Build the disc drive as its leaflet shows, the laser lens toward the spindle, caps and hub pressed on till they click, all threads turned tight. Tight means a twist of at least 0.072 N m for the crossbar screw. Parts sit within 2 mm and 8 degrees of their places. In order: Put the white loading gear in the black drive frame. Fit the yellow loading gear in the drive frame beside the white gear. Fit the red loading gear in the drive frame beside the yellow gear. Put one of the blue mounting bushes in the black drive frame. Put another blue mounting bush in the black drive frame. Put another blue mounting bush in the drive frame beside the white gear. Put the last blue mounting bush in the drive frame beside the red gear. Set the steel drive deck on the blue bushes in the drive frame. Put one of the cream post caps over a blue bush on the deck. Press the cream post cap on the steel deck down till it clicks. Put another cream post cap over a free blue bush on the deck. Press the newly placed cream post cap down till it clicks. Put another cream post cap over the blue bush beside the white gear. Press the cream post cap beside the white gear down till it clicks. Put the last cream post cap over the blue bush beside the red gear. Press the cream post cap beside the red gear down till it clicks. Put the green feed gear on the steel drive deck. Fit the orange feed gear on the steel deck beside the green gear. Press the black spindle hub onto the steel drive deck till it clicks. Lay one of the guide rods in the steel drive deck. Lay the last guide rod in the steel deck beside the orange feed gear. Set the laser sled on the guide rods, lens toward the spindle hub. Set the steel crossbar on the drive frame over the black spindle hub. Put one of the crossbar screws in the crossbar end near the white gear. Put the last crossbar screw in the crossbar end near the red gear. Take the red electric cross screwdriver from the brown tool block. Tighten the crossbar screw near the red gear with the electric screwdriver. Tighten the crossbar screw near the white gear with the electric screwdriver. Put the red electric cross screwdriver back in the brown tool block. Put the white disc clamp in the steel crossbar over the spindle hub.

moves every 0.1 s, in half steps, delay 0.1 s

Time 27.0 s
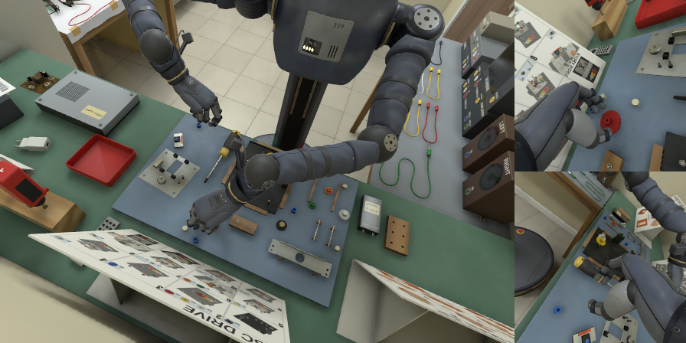C557 R477651388500600500592500460036t515521624i523572625m506572625r490540566l478539560e424598468 L486666317495600498593505537034t515478624i524429626m506429625r490460566l478461560e585626354

hold
L498512502t500496500i500505500m500504500
L500522502t500495500i500506500e502502500
L500520502i500506499m500504500e506496497
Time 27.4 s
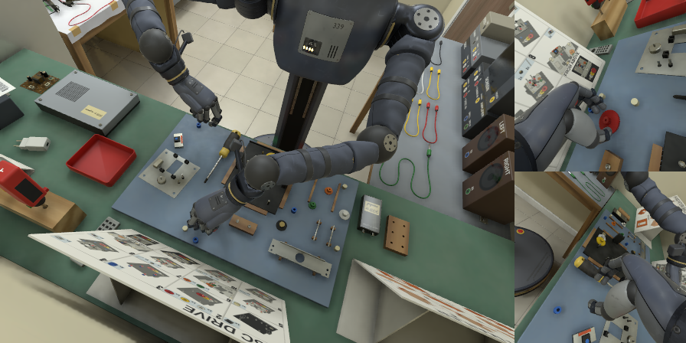C557 R477651388500600500592500460036t515521624i523572625m506572625r490540566l478539560e424598468 L486668318495600498593505537030t515476624i524431626m506431625r490460566l478461560e586627354

L500510500t500496500i500506499m500504500e506492497
L500504500t500496500i500505500m500504500
Lt500496500m500504500
Lt500496500i500504500m500504500
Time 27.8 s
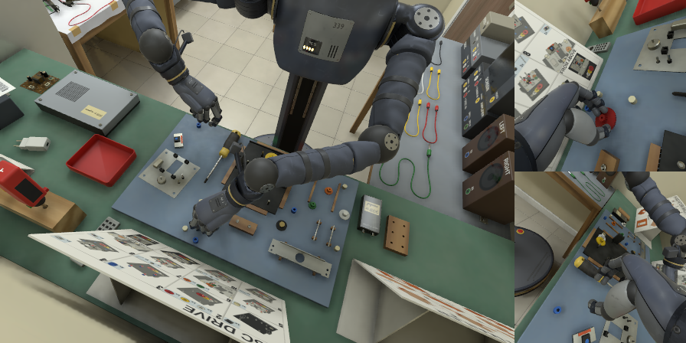C557 R477650388500600500592500460036t515521624i523572625m506572625r490540566l478539560e424598468 L486670318495600498593505538019t515471624i524438625m506436625r490460566l478461560e586626353

Lt500496500i500505500m500504500
Lt500501500i500505500m500505500
Li500505500m500499500
Li500506500
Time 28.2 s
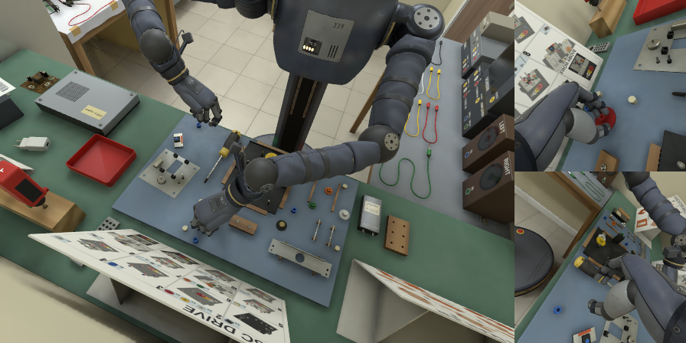C557 R477651388500600500592500460036t515521624i523572625m506572625r490540566l478539560e424598468 L486670318495600498593505537014t515470625i524443626m506439626r490460566l478461560e586626353

Li500506500
Lt501495499i499502499m500503499
Lt501490498i498502498m500506499r500500498l501500498
Lt502486497i498504497m500507498r500500497
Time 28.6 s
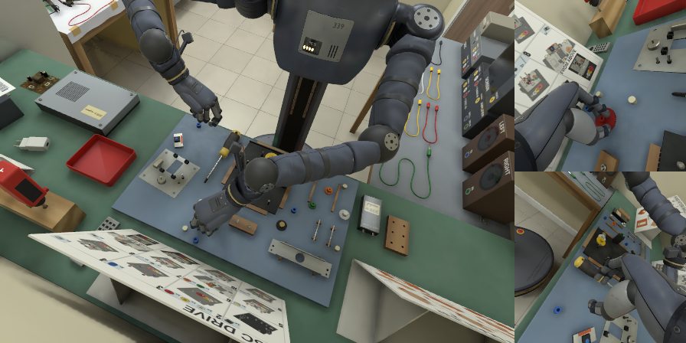C557 R477651388500600500592500460036t515521624i523572625m506572625r490540566l478539560e424598468 L486670318495600498593505537013t515471624i524446626m506439625r490460566l478461560e586626353

Ll501500497
Lr500500497
Lt501491498i500502499m500504499r500500497l500500498
Lt501491497i499503499l500500498
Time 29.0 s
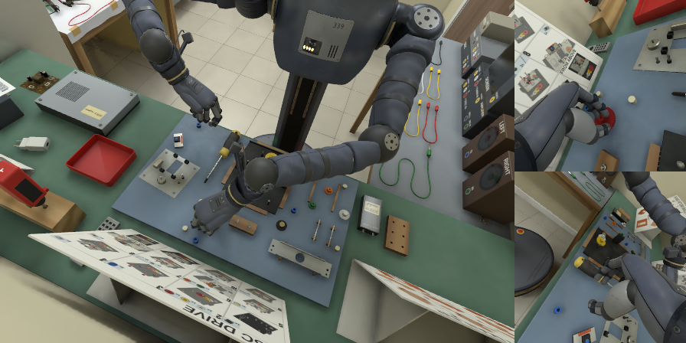C557 R477650388500600500592500460036t515521624i523572625m506572625r490540566l478539560e424598468 L486670318495600498593505538012t515470625i523446625m506439625r490460562l479461556e586626353

L500500500t501490497m500504498r500500497l500500498
L500494500t501492497i499502499l500499498
L500484500t501493498m500503499r500499497l500499498e504484491
L500464502e509466484
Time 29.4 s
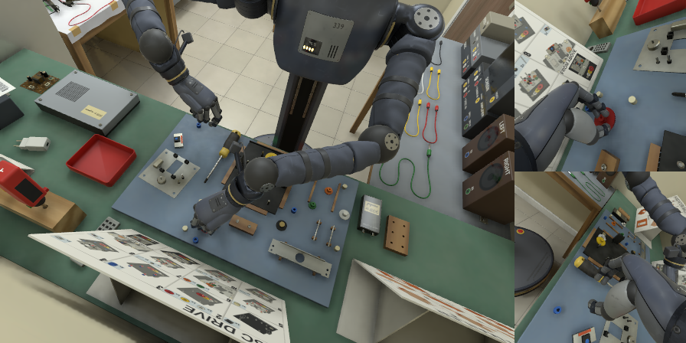C557 R477651388500600500592500460036t515521624i523572625m506572625r490540566l478539560e424598468 L486669318495600498593505538012t514470624i523446625m506439625r491460559l479460554e586626353

L503446506r499499499l500499499e511464484
L517440527i500501500m500502499r499499500
L533446553t500498500i500501500r499499500
L527466544t499501502i501501501m500503501r500501508l500502507
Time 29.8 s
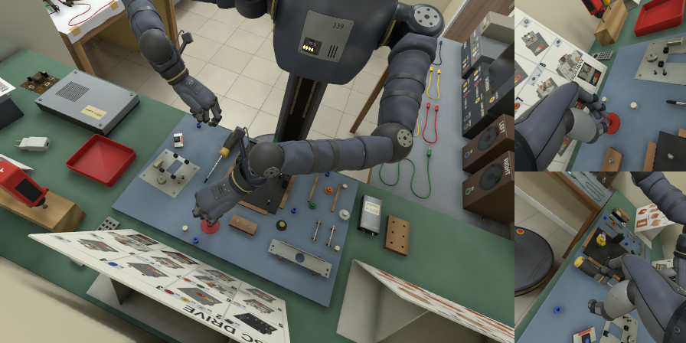C557 R477651388500600500592500460036t515521624i523572625m506572625r490540566l478539560e424598468 L488658322495600498593505538002t516463623i523448624m506443624r490459558l478459553e590620350

L511488516t499500502
Lt500499501i501501501m500503501
L498500498500500500500t500497500i500500501
L497504493t500508500i500486500m500489500
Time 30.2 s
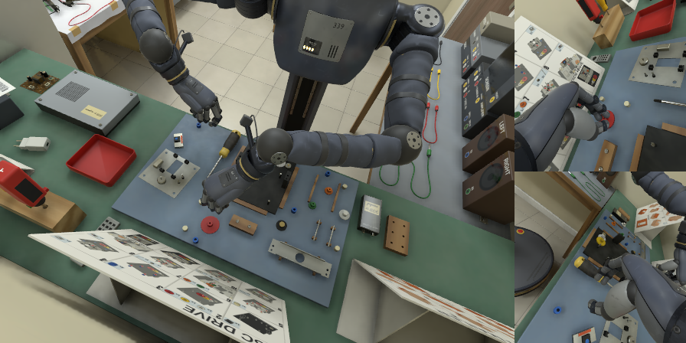C557 R477651388500600500592500460036t515521624i523572625m506572625r490540566l478539560e424598468 L491656326495600498593505538001t515463624i524449625m506446625r490460566l478461559e594619348

L492512481t500515500i500480500m500483500l501500500
L484526468t500515500
L478538459m500492500
L481542465
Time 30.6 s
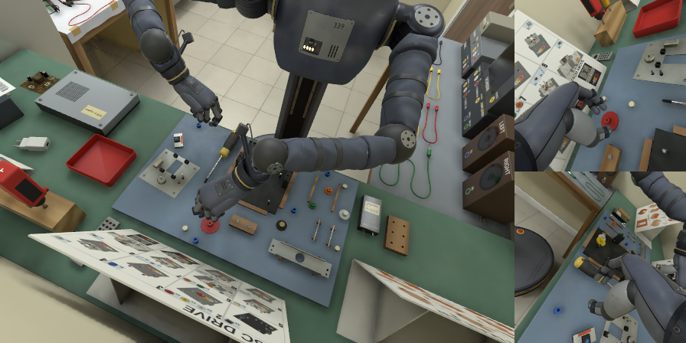C557 R477650388500600500592500460036t515521624i523572625m506572625r490540566l478539560e424598468 L488659321495600498593506538030t515476624i524430626m506430625r490460566l479461560e591620349

L490540481500500500500
L499526494
L502510498
L500502500500500500500
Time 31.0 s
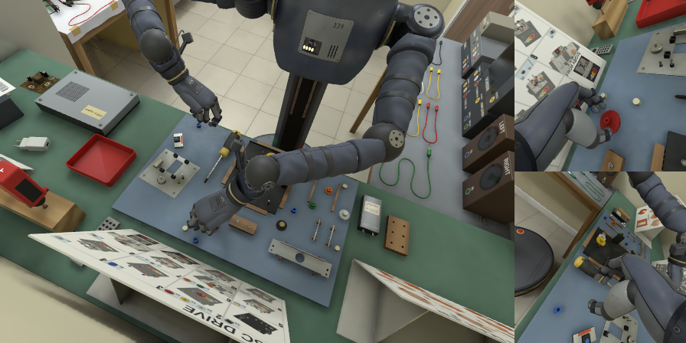C557 R477651388500600500592500460036t515521624i523572625m506572625r490540566l478539560e424598468 L486666317495600498593505537034t515478624i524429626m506429625r490460566l479461560e587622351

hold
Lt500498500i500502500m500501500
L500506500t500494500i500506500m500505500
L500516502i500506500
